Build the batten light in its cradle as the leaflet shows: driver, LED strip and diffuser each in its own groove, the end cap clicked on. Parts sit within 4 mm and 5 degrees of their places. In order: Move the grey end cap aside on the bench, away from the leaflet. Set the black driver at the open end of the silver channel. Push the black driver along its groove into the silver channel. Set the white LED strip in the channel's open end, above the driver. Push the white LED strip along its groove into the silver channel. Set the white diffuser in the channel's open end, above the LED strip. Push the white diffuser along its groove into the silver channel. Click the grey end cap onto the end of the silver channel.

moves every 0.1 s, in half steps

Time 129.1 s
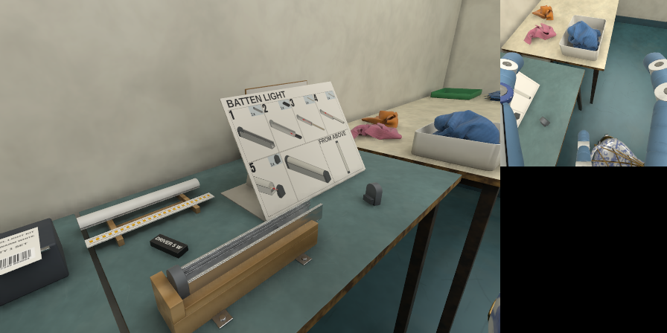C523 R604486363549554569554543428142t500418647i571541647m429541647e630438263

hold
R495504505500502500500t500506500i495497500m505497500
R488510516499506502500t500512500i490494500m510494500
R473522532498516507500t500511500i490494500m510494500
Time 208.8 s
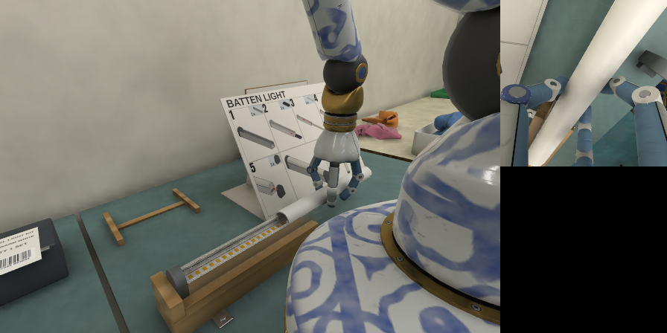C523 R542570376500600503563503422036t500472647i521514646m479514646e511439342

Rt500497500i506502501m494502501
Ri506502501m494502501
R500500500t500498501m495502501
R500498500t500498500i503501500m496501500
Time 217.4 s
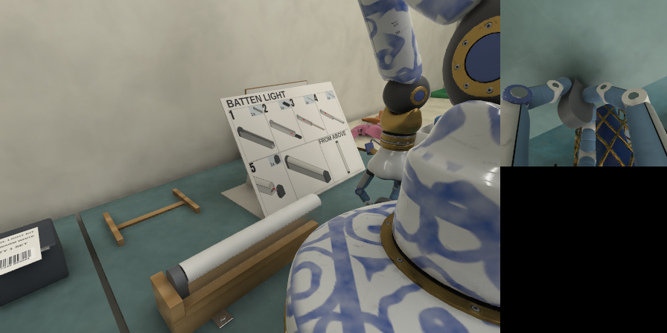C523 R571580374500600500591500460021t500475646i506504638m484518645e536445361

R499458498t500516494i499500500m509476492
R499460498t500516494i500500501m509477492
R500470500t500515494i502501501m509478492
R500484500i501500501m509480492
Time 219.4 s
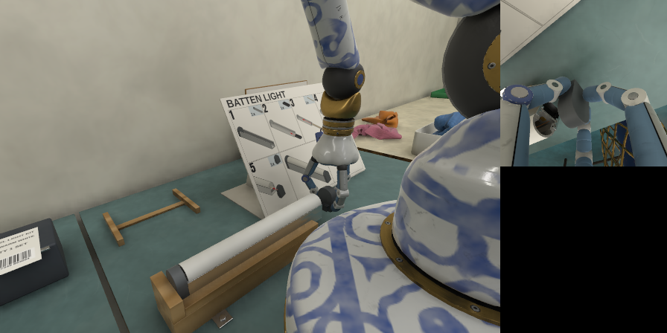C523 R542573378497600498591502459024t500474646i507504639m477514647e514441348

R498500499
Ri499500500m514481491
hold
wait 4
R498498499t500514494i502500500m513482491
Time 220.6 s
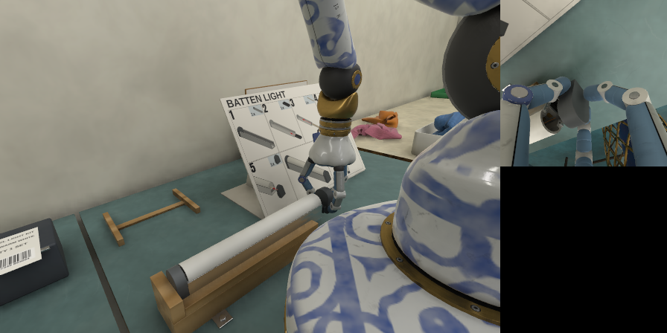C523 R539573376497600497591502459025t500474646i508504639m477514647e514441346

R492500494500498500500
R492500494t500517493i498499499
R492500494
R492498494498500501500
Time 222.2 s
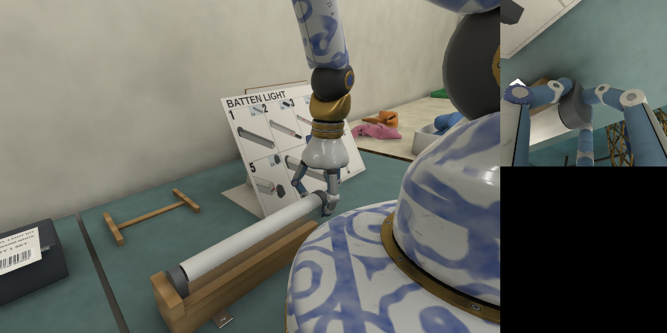C523 R535573373497600496591501459021t500476645i504503637m479516646e512440343

R489498490
R489500488
hold
Ri491494494m529478480
hold
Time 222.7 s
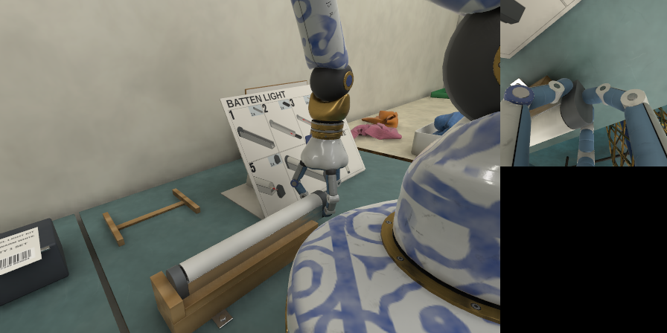C523 R535573373497600497591501459021t500477645i505504638m481518646e512439343

hold
R494498493
R499498496
R501498498
R504500501500498500500t500517492i493494495m523482487
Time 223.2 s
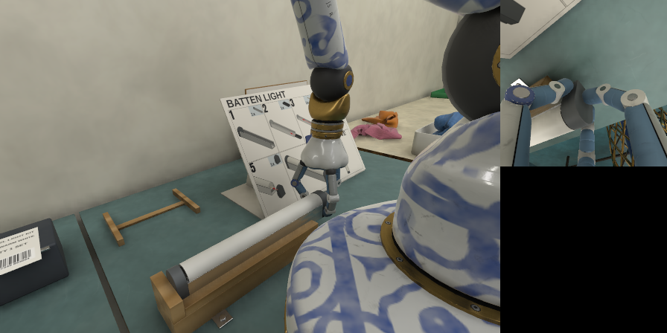C523 R535573373497600496591501458021t500477645i504504638m480518646e512440343

Rt500506498i498498499m508493497
Rt500500499i501501500m500501500
Rt500499500i502501501m500501500
Rt500499499i502502500m500501499
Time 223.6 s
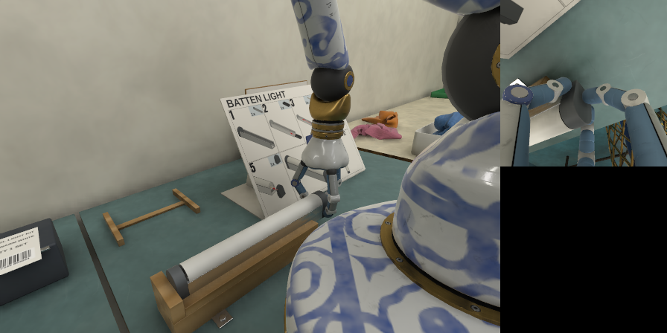C523 R535573373497600496591501459025t500474646i505505638m479519647e512440344

Rt500499499i503502500m499501499
R500498500t500495500i508505503m495502500
Rt500491501i516508506m492500500
Ri517509506m494498500
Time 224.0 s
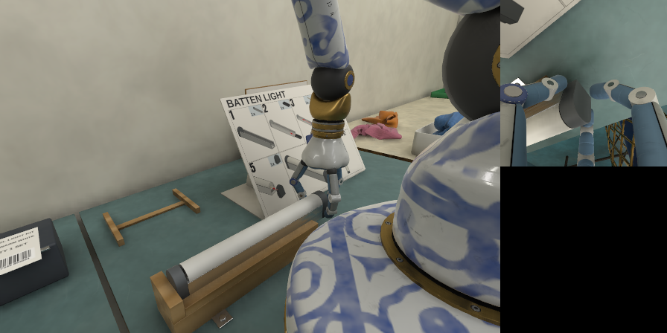C523 R535573373497600496591501459041t500467646i516511642m473520646e512440343

Rt500497501i514507505m496497500
Ri509504503
R505494503i506502502
R507484504
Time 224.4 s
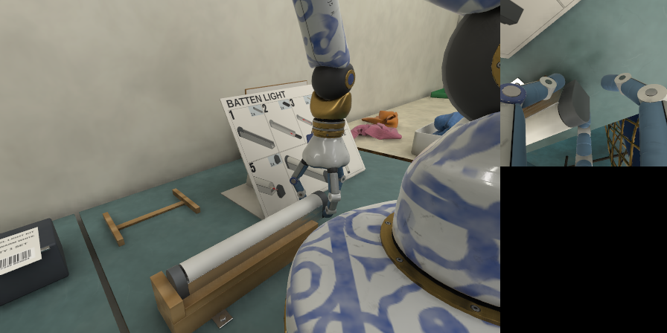C523 R536572373497600496591501459051t500466647i528516646m471517646e512439343

R508462506
R508444506
R511432510504500499500
R515428517508500498500t500497500i503502500m497501500
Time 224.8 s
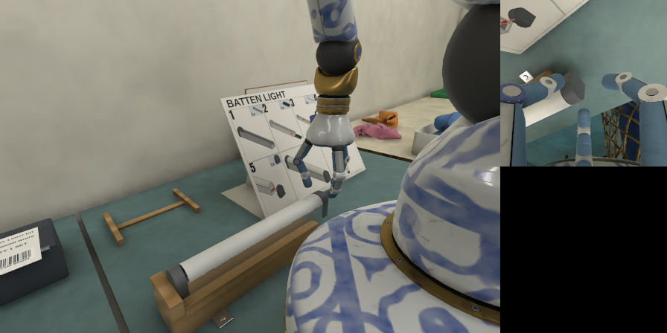C523 R538560375497600498591502459051t500466647i529517647m471517646e514433336

R520422530516500498500t500492500i508505500m493504500
R527418540522500498500t500489500i509506500m491505500
R531414546526500497500i507504500
R533416547528500497500
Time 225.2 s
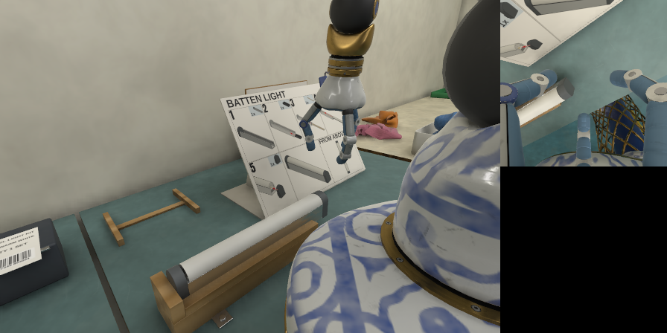C523 R543543384498599515591508460072t500456647i538522647m463522646e522424323

R531418548528502497500
R530426542526502497500
R521444532520500497500e529484461
R514464521514500498500e515492478
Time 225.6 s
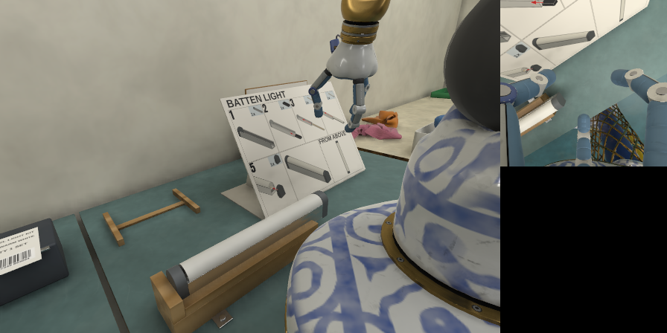C523 R548529392499595530591513461073t500455647i538522647m462522646e532419312

R505482513e503498489
hold
hold
hold
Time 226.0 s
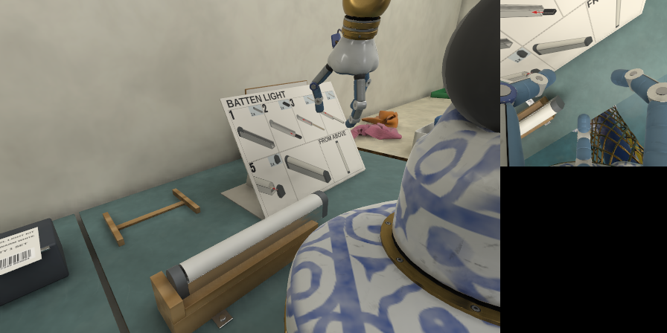C523 R549528393499595532591514461073t500455647i538522647m462522646e532419311

hold
hold
hold
hold
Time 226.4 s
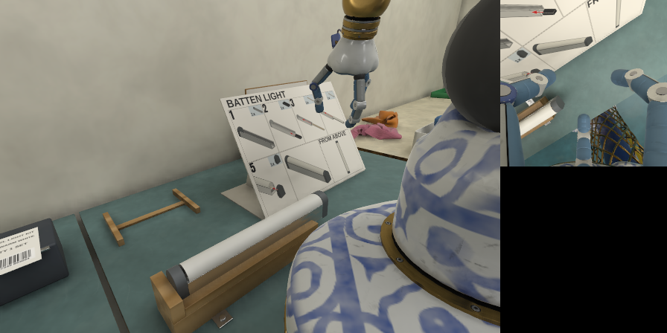C523 R549528393499595532591514461073t500455647i538522647m462522646e532419311

hold
hold
hold
hold
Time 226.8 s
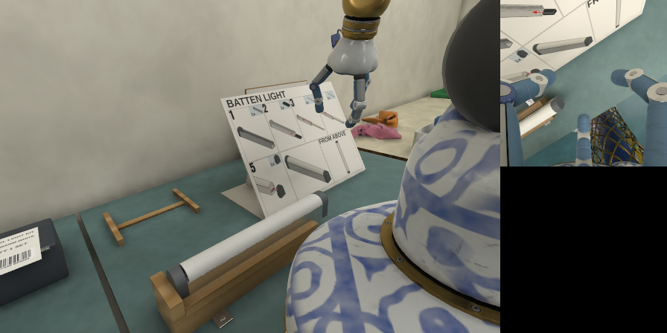C523 R549528393499595532591514461073t500455647i538522647m462522646e532419311

done
